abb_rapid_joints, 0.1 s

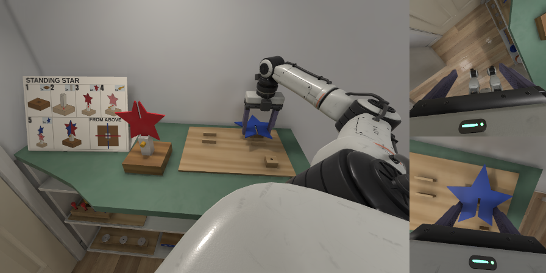R joints 118 107 -105 77 78 -95 -148, 248 -725 77, 5 -6 -100, -89 -46 -2, 88. L joints 119 12 -88 77 117 -104 68, 440 25 302, 0 0 -100, 0 -100 0, 128. Torso joints 344. Base. Head -60 35. Camera 114 -76 490, 41 -71 -57, -86 -50 0
T_ROB_R: MoveAbsJ [118.3,107.3,-105.3,77.0,77.7,-95.2,-147.9], vmax, fine, tool0;
T_ROB_R: g_MoveTo 88.4;
T_ROB_L: MoveAbsJ [119.4,12.2,-88.0,76.7,116.8,-103.9,68.5], vmax, fine, tool0;
T_ROB_L: g_MoveTo 128.0;
Set_torso [343.8];
Set_base [0.0,0.0,0.0];
Set_head [-59.9,35.0];

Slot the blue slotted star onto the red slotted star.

T_ROB_R: MoveAbsJ [119.8,111.2,-102.9,90.9,72.9,-93.6,-141.3], vmax, fine, tool0;
T_ROB_R: g_MoveTo 78.6;
T_ROB_L: MoveAbsJ [119.4,12.2,-88.0,76.8,116.8,-103.9,68.5], vmax, fine, tool0;
Set_head [-59.7,35.0];
